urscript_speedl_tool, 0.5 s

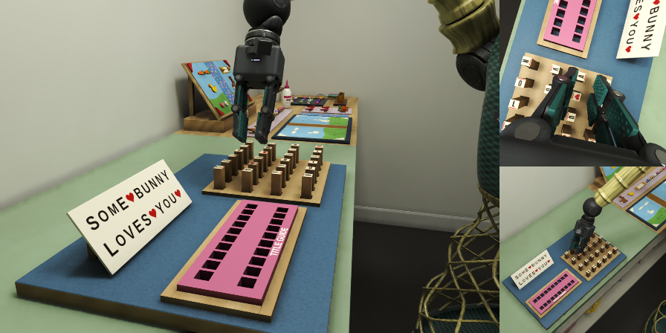R 3 139 657, -12 91 -41, -96 0 27, 26. Camera 1036, 0 30 95, 100 -1 0

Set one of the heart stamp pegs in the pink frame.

speedl(in_tool([-0.035, -0.002, 0.064, 0.00, 0.00, 0.00]), a=5)
rq_move(196)
